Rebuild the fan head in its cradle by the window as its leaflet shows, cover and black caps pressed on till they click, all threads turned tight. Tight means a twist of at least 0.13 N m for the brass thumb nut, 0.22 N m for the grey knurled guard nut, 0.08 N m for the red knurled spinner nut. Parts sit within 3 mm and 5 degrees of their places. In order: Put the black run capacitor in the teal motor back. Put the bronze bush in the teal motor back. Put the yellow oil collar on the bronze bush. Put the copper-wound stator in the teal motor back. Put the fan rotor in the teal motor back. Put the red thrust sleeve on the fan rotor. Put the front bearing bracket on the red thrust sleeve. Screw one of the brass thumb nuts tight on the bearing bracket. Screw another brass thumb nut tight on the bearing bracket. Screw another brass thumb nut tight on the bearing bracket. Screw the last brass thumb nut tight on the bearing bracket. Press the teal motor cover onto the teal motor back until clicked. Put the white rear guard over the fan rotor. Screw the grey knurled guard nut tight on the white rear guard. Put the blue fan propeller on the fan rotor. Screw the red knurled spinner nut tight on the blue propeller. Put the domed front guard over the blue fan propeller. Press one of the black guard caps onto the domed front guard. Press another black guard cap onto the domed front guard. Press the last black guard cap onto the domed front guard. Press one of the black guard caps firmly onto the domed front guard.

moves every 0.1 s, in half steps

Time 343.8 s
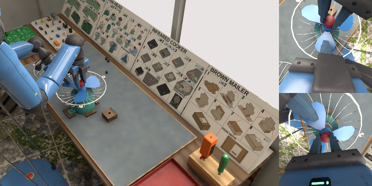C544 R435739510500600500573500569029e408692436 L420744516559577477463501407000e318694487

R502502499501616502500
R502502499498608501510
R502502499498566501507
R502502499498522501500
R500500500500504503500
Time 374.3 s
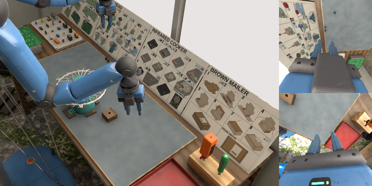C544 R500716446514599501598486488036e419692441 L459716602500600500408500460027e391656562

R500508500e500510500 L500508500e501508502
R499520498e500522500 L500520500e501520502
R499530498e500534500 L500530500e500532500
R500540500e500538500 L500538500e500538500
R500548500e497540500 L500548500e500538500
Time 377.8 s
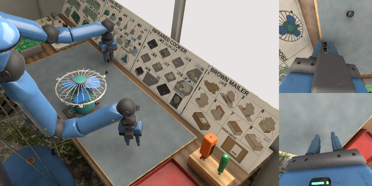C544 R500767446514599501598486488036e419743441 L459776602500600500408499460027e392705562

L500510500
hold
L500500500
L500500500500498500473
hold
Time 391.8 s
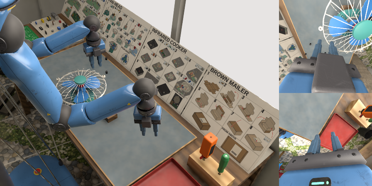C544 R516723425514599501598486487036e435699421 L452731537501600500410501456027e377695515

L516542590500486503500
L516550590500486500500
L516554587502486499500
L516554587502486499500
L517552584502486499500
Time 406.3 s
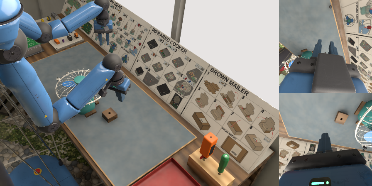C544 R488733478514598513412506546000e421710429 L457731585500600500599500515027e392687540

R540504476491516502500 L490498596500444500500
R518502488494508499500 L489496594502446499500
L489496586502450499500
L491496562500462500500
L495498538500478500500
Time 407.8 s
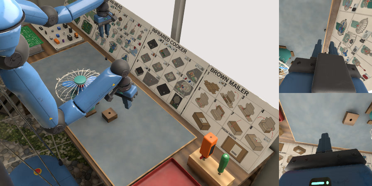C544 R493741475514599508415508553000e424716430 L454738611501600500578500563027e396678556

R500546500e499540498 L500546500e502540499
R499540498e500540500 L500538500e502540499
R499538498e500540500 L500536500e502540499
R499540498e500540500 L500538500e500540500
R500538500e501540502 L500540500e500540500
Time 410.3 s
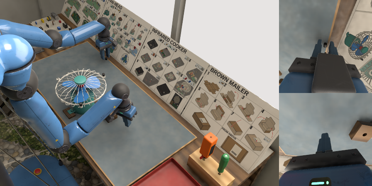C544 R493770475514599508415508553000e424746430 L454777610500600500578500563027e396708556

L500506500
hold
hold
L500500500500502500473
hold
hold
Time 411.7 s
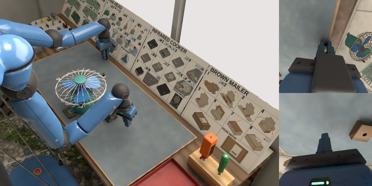C544 R493770475514599508415508553000e424746430 L454777610500600500579500562012e396708556

R500490500e500490500 L500488500e500488500
R500478500e500476500 L499478498e500476500
R499466498e500466500 L499466498e500464500
R499458498e500460500 L499458498e500460500
R499450498e504458502 L500450500e500458500
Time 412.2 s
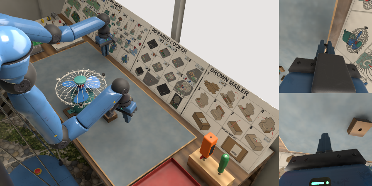C544 R493761475514599508415508553000e424739430 L454769610500600500579500562012e396701556

R500448500e505458503 L500448500e500460500
R500456500e503460503 L500454500e500460500
R500460500e501460502 L500460500e500460500
R500460500e501460502 L499460498e500460500
R500458500e501458502 L499458498e500458500
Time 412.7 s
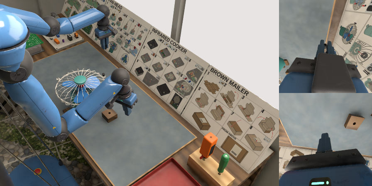C544 R493749475514599508415508553000e425727431 L454756610500600500579500562012e396690556

R498458501e500458500 L500458500e501456502
R497458500e500460500 L500458500e501458502
R499460498e500460500 L500460500e500460500
R502460499e500460500 L499460498e500460500
R500460500e500458500 L499460498e500458500
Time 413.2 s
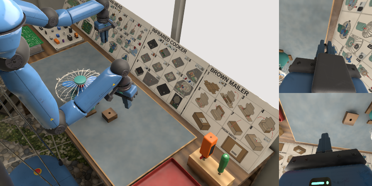C544 R493737475514599508415508553000e425716431 L454745610500600500579500562012e396678556

R500458500e501458502 L500458500e501456502
R500458500e501460502 L498458501e501458502
R500460500e500460500 L498460501e500460500
R500460500e500460500 L500460500e500460500
R499460498e500460500 L500458500e500458500
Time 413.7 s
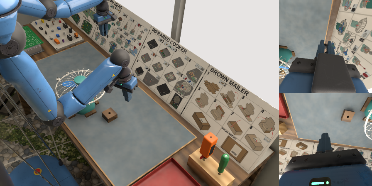C544 R493726475514599508415508553000e425704431 L454734610500600500579500562012e396667556

R499464498e499460498 L499464498e501458502
R500474500e496464498 L499474498e501458502
R500488500e499478498 L500486500e501474502
hold
hold
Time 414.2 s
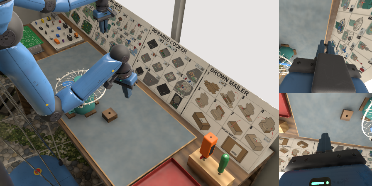C544 R493722475514599508415508553000e424697430 L454729610500600500579500562012e396659556

hold
hold
hold
R471498515506490498500 L487500474500494500500
R442500534512478496500 L473500450500490500500
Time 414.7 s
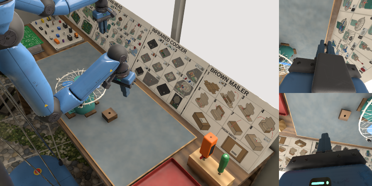C544 R489722477514598511413507548000e423697429 L452729607500600500577500564012e395663554

R420504547516470495500 L458502429500488500500
R407504554520466496500 L452502415500486500500
R403504558522466498500 L450504409498486501500
R403502558523466500500 L451504411498484501500
R403504558521464501500 L453504410498484501500
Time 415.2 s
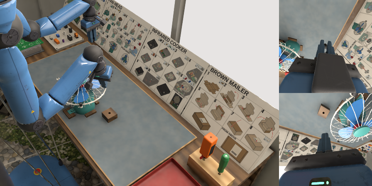C544 R464723493510594533402504519000e409699420 L439730584500600501567499574012e380684536

R403504558522464502500 L451506411498486501500
R401504559524464504500 L451506411498486501500
R402504556521464504500 L451504411498484501500
R414504546517470505500 L451504411500484500500
R432508537514478504500 L452504412502484499500
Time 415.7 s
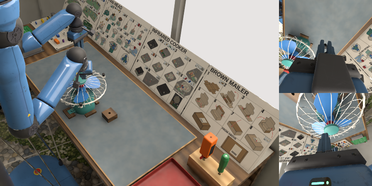C544 R439724508495586550401501489000e404698412 L426731560501600501556498583012e363695519

R458516524508488504500 L452504412500484497500
R482522512 L452504412500484497500
R494516505 L452504412499486498500
L452504412497486500500
L454504414498484501500
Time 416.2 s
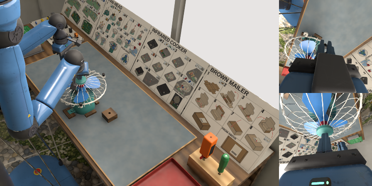C544 R435728510492585552401500486000e404698411 L412732537502600502543497590012e344699505

L453504417497486503500
L460508432495490504500
L471512449497494505500
L485518469
L494522487
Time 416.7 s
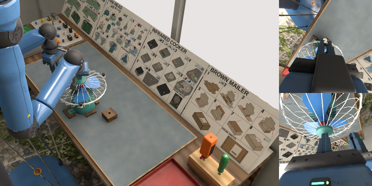C544 R435728510492585552401500486000e404698411 L404735522499600500537500593012e331698501

L497516497
hold
hold
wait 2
R500502500 L500500500500498500500
R500510500
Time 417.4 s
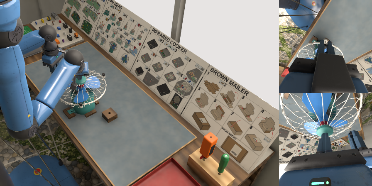C544 R435728510492585552401500486000e404698411 L404737522499600500537500593012e330698501

R500516500
R499518498
R499520498
hold
R500522497
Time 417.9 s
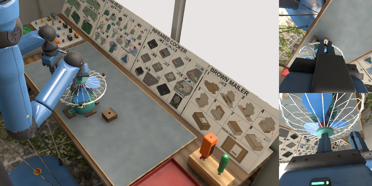C544 R435729510493584554401501486000e404698410 L404737522500600500536500593012e330698501

hold
hold
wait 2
L504502502
L503506503499500498500
L503510503
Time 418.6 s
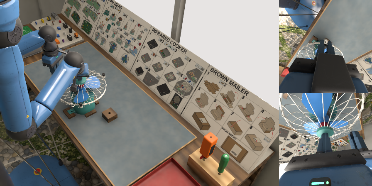C544 R435729510493584554401501486000e403698410 L404737522500600500536500593012e329698501

L501510502
L501510502
L501510502
L503510503
L503512503
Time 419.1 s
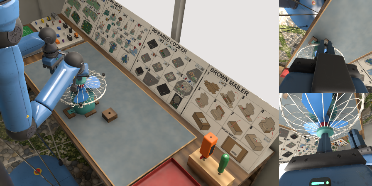C544 R435729510493584554401501486000e403698410 L403740522500600500536500593012e329698500

L503512500
L503510500
L504510502
L504514502
L506516501
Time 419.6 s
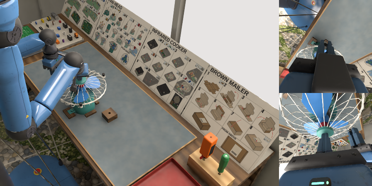C544 R435729510493584554401501486000e404698410 L403742522500600500536500593012e328698500

L504500502
hold
L504502502
R499522498
hold
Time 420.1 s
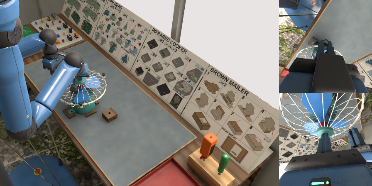C544 R435729510493584554401501486000e404698410 L403742522500600500536500593012e328698500

hold
L506502501
R499518498
R500500497
R500482497497502503500
R505470493497512500500
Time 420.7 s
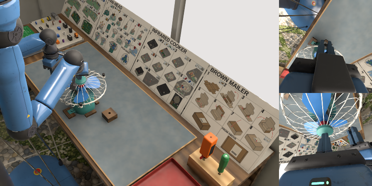C544 R435727510494585552401500488000e404698410 L403742522500600499536501593012e328698500

R509474482494528499500
R511488476490552500500
R514500473486572501500
R516504472484580503500
R513504472485584504500
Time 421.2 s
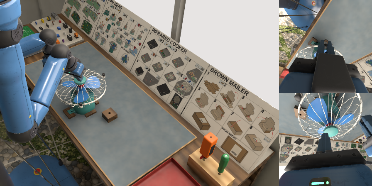C544 R438725502520590538411501546000e405698407 L403742522500600500536500593012e328698500

R512504470488584507500
R510506468488584510500
R508506468489584512500
R505504468493584513500
R503506469500584513500
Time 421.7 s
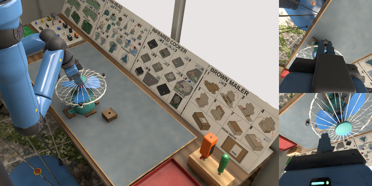C544 R439726493529595508471500596000e408699415 L403742522500600500536501593012e328698500

R505506471507582512500
R505506471513582513500
R503508472517582515500 L504502499502500499510
R503508472518582516500
R502510470517582517500 L506498501
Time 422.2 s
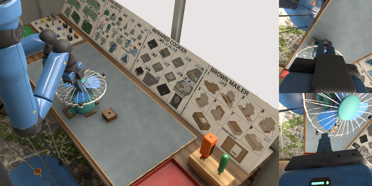C544 R440728485519598502549489587000e407699413 L404742522500600500536500593020e328698500

R503510472515580519500 L504474499
R501512473512580518500 L502450499500502497500
R499514473509580518500 L506444498502508493500
R499516473505578516500 L513452497505516491478
R500522477498562514500 L519468495511542494500
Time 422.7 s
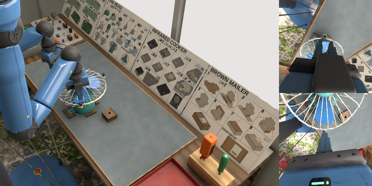C544 R440732478504600503596496529000e403698409 L406730522506600503546495589022e330698501

R501528482496544511500 L522482495516568500500
R501532489495524507500 L526490497519580505500
R499530496495506504500 L527494496520582509500
R500518500 L526494494520582512500
L525494493520582512500
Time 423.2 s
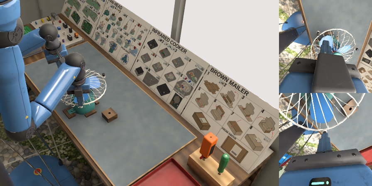C544 R440738476499600499599501514000e403698409 L413727520506598517595489530000e335699504

R499500498499500498500 L523494494518582513500
L525494493517582515500
L528496493516584513500
L528496493515584506500
L529496492514584499500
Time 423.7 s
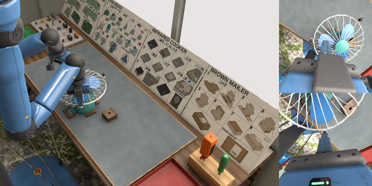C544 R440738476500600498599501514000e403698409 L421726518515595526588500452000e338699504

L530496489512584493500
L530496489510584490500
L530498489508584488500
L530498486507584487500
L530496483506584485500
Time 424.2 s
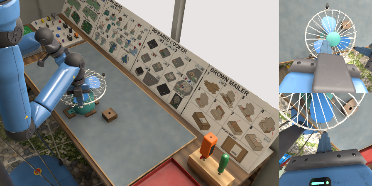C544 R440738476500600498599501514000e403698409 L429725515541590511525500403000e330698504

L529496482503584485500
L526498481500582484500
L522500482497570487500
L519504485497552490500
L515514490501528494500
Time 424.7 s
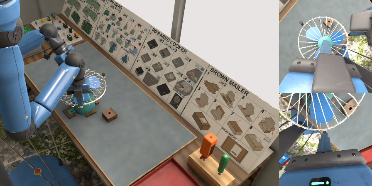C544 R440738476500600498599501514000e403698409 L435726510549585481464500407000e332698502

L509520495502510499500
L503514497
hold
L500500500
hold
hold
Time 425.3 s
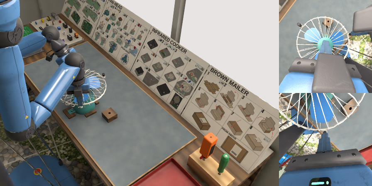C544 R440738476500600498599501514000e403698409 L436728509549585480462500408000e332698502

L500508500
L500514500
L500516500
L500516500
L500520500
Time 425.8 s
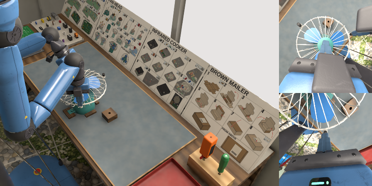C544 R440738476500600498599500514000e403698409 L436729509550584480462501408000e332698502

L500522500
hold
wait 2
R503498503501500502500
R504496505503500500500
R504498505503500500500
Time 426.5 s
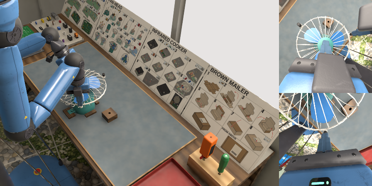C544 R440738476500600500599500514000e402698409 L436729509550584480462501408000e332698502

R504504502
R503510500
R501512502
R501514502
R501518502
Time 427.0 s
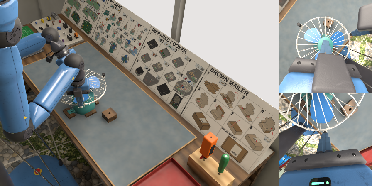C544 R440739476500600501599500514000e402698408 L436729509550584480462501408000e332698502

R503502503 L500524500
hold
L500524500498500504500
hold
hold
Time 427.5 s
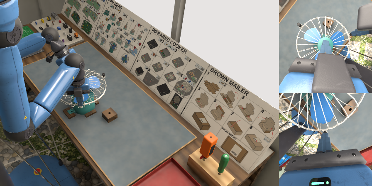C544 R440739476500600500599500514000e402698408 L436729509551584480462501408000e332698502

hold
R503484500 L498502501
R507466497 L497482503
R521466491503504497500 L493470513500498503500
R533476481505512496540 L479474528501492504540
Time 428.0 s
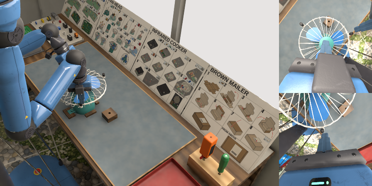C544 R443733475500600502599499512000e402698409 L435725512549585480463500407000e333699502

R551486464503524497540 L458492550504482512540
R568492453503536497540 L438506570508470519540
R578494447502542496540 L432512581509464524540
R581496448500542497540 L430516585507462525540
R582496449500542497500 L428516586504462525540
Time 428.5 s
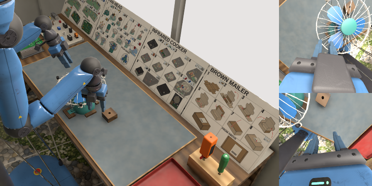C544 R462730461503600504597498477055e400698413 L418727532535594498492501400031e330698499

R575496453500538497500 L428514586503462526536
R555498463499528498500 L427514585501462527500
R535498477497518497500 L426514583499462527500
R517498489499510496500 L426512580499462527500
L431510574497464525500
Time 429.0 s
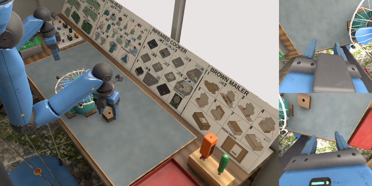C544 R473730454506600503591496458059e404699417 L398731555511599506527502404059e336699499

R500500500500500500500 L447508556497474518500
L466506538497484513500
L484502518501492507500
L495500504
hold
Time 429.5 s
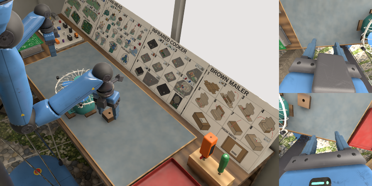C544 R473730454505600503591496458059e404699417 L392732562503600505537504407059e340699502

hold
hold
hold
hold
hold
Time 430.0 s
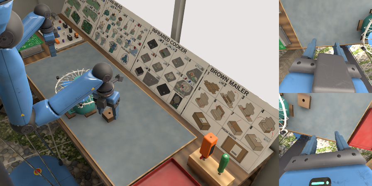C544 R473730454505600503591496458059e404699417 L392732562502600505537504407059e340699502

R500500500
hold
hold
hold
hold
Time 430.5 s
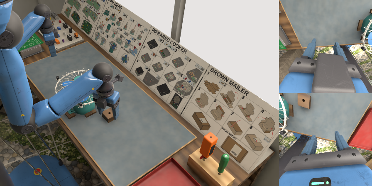C544 R473730454505600503591496458059e404699417 L392732562502600505537504407059e340699502

done
